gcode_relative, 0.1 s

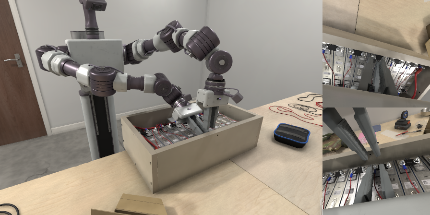R 671 235 110, 90 5 -44, 6 -100 0, 18. L 685 235 141, 6 -12 -99, 2 -99 12, 17. Camera 1075 -174 443, -81 46 -38, 49 87 -1

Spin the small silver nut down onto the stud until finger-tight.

T1 G91 G1 X0.0 Y0.0 Z0.0 A0.0 B0.0 C0.0 S0.0
